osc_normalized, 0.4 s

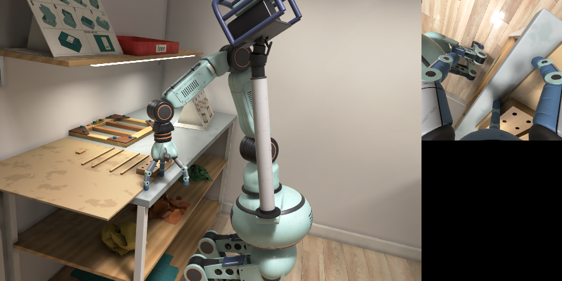R 246 284 19, -18 0 -98, 98 -1 -18, 137, tips 0 -70 147, 62 49 144, -62 50 143. Base. Camera -143 1296 534, 23 -92 -31, -95 -27 12

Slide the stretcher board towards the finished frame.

[-0.003, 0.001, 0.128, 0.000, 0.000, 0.000, -1.00, 0.000, -0.016, 0.000, 0.014, -0.032, 0.015, -0.014, -0.035, 0.016, 0.000, 0.000, 0.000]
